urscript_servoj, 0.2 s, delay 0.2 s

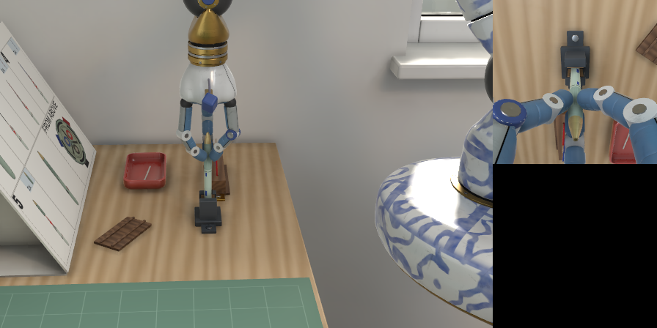R joints -1 32 31 104 -21 50 30, 472 191 125, 0 0 -100, 98 21 0, 7, tips 0 -11 147, 11 5 146, -11 6 146. Torso joints 533. Camera -218 1006 616, 54 -72 -43, -79 -61 2
servoj([-0.0105, 0.5622, 0.5451, 1.8193, -0.3690, 0.8659, 0.5237])
rq_move(243)
set_thumb([0.000, -0.011, 0.147])
set_index([0.011, 0.005, 0.146])
set_middle([-0.011, 0.006, 0.146])
set_torso([0.533])

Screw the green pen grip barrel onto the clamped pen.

servoj([-0.1744, 0.5237, 0.3260, 1.8164, -0.2118, 0.8361, 1.2945])
rq_move(255)
set_thumb([0.000, -0.001, 0.142])
set_index([-0.001, 0.001, 0.139])
set_middle([0.001, -0.001, 0.139])
